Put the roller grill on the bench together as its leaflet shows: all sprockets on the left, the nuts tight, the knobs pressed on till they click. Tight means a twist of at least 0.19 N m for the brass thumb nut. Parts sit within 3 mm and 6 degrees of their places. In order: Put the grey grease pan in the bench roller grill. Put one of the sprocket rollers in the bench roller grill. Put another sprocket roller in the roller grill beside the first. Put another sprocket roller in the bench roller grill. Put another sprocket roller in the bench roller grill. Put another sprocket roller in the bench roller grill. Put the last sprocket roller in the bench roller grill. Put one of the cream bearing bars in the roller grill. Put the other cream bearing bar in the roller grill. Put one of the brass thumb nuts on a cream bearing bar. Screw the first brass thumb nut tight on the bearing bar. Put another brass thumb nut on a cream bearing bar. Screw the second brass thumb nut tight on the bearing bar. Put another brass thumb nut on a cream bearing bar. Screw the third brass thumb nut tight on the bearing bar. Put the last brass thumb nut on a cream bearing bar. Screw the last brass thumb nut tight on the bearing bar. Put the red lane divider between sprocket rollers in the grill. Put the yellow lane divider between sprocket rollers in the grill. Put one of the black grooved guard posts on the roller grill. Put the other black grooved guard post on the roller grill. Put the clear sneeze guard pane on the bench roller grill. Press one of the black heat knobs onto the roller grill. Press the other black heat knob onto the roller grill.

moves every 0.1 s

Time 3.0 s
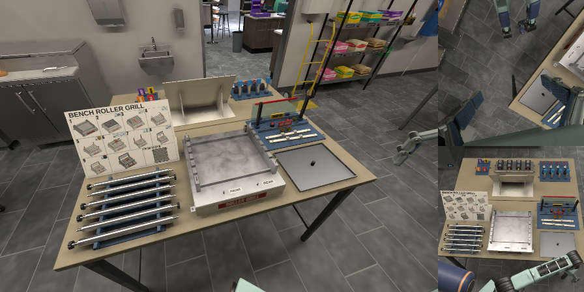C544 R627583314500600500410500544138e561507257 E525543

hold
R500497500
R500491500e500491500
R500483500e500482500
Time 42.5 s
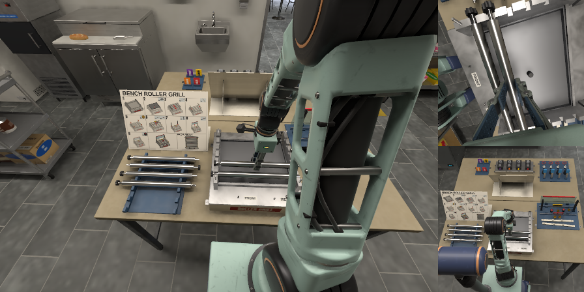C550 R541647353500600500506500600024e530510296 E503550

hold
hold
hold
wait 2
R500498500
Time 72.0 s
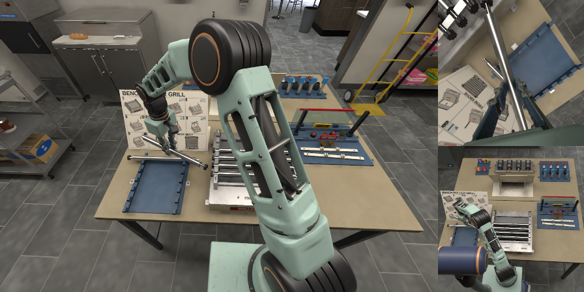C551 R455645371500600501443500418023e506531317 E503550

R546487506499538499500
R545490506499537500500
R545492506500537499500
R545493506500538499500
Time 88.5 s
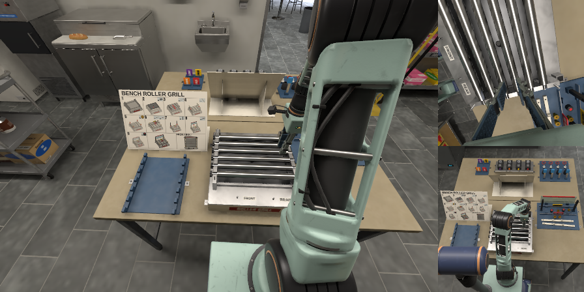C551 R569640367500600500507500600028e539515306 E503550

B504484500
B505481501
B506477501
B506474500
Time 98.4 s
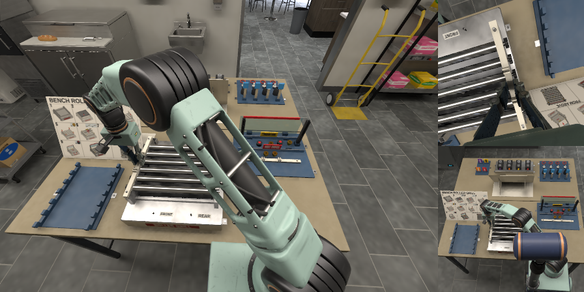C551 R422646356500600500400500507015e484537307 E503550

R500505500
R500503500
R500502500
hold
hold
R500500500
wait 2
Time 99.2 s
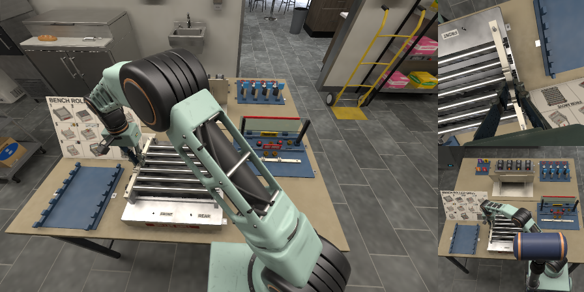C551 R422646356500600500400500507015e484537307 E503550

hold
R500500500500500500510
R500500500500500500508
hold
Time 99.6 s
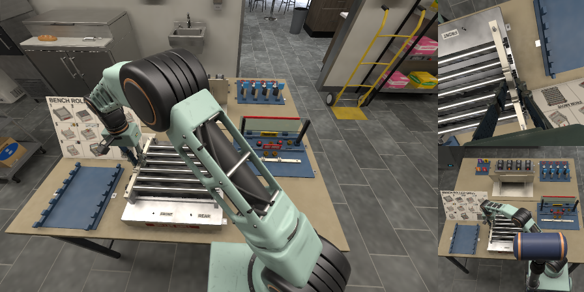C551 R422646356500600500400500507023e484537307 E503550

hold
R500495500
R500481500
R508476502
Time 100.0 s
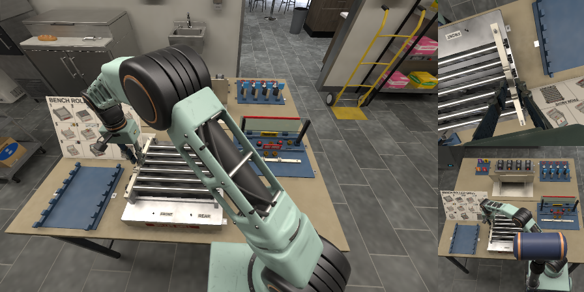C551 R422641356500600500400500507023e485536306 E503550

R528487505
R546501509
R556505511
R559503511
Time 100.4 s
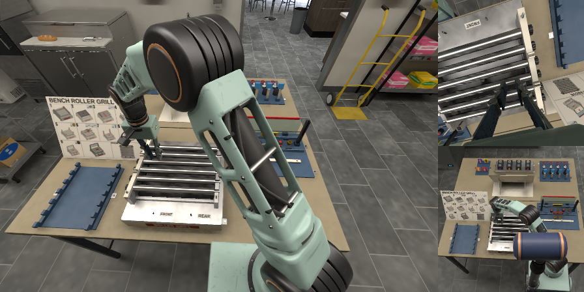C551 R443641360500600500400500507023e495528305 E503550

R562502511
R561502511
R560503511
R559503511
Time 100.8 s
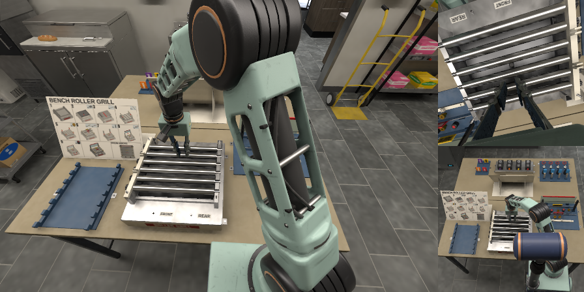C551 R470642364499600500400499507023e508520305 E503550

R559502511
R560502512
R561502512
R561503512500500499503
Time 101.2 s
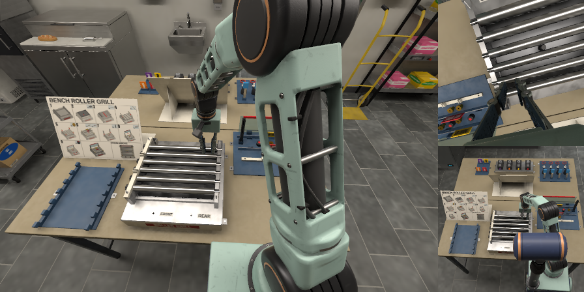C551 R492643368499600500400499507023e519517305 E503550

R560504511
R560505511
R559507512
R560508512501500500500
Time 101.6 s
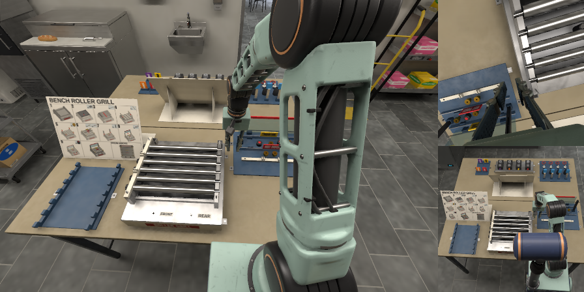C551 R519645373500600500400500507026e529517307 E503550

R560509512
R560509511
R559509512
R555510511
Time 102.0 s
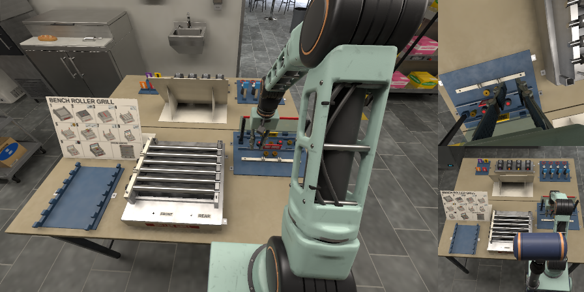C551 R545649377499600500400499507026e540520312 E503550

R542511509
R528512505
R513512502
R503509501
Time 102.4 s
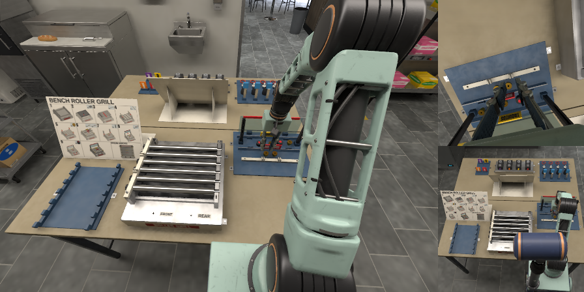C551 R559654379500600500400499507026e547524316 E503550

R500506500
R499504500
hold
hold
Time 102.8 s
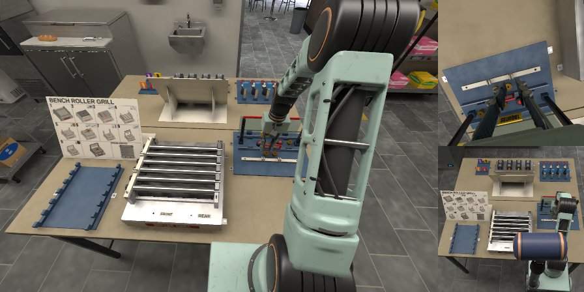C551 R558656379500600500400500507026e547525317 E503550

hold
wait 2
R501511500
R501522500
R501528500
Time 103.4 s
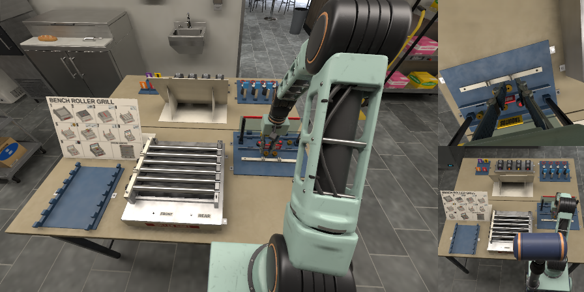C551 R559660379500600500400500507026e547527319 E503550

R500528500
R500527500
R500524500
R500515500
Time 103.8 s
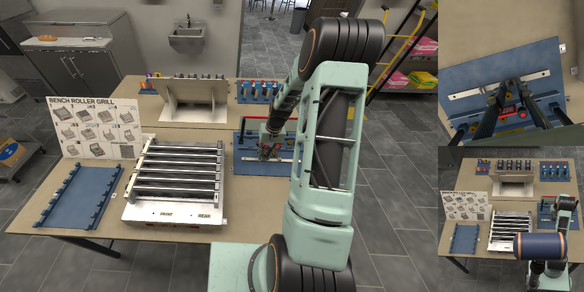C551 R559672379500600500400500507026e548533325 E503550

hold
hold
R500500499500501500481
R500500500
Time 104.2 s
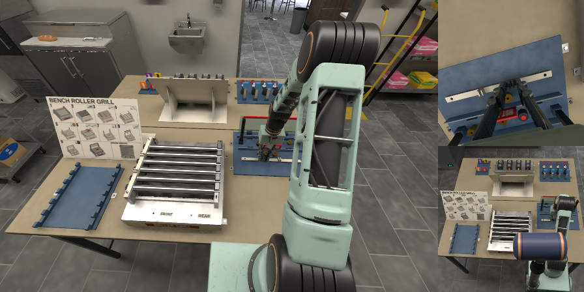C551 R559674379500600500400500507026e548534326 E503550

hold
hold
hold
hold
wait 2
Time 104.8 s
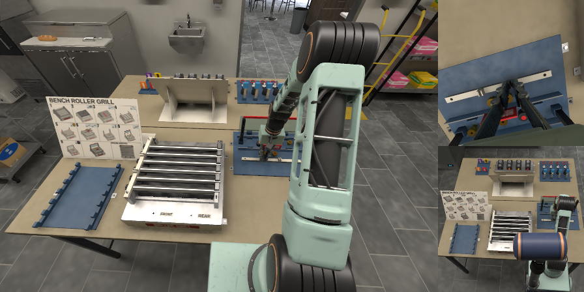C551 R559674379500600500400500508013e548534326 E503550

R499484499500499500500
R496468496500496500500
R481461486500485500500
R465463476500473499500
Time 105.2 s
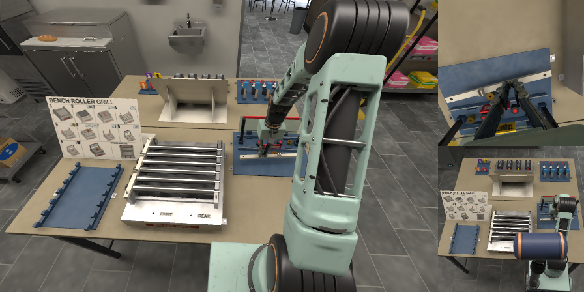C551 R553661375500600501400500492013e546526319 E503550

R457467470500466499500
R454470468499463500500
R454471467498462500500
R455472467498464500500
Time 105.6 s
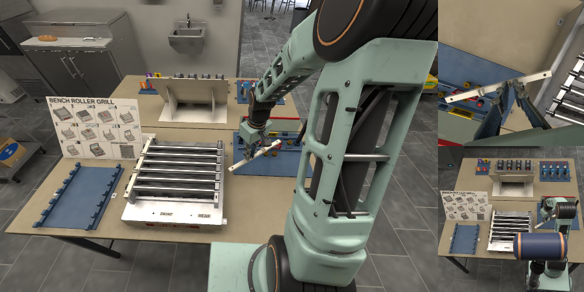C551 R533648362501600501419501441013e541514303 E503550

R453473467499463500500
R453475467499462500500
R453478468499462500500
R453481468499463500500
